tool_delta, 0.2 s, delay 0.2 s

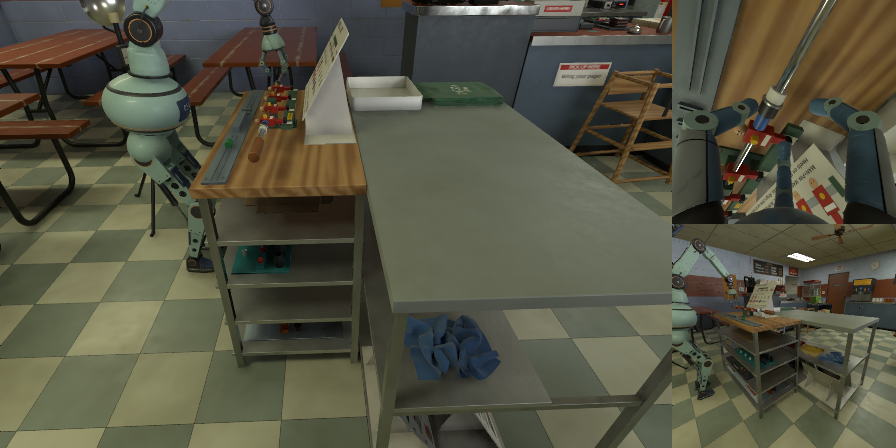R -244 375 1708, 15 99 1, 99 -15 3, 66, tips 0 -41 147, 35 20 146, -36 21 147. Base. Camera 1332, 0 56 83, 100 0 0

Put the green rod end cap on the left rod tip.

R407472497506500500500t500500500i500499500m499500500 B500500500
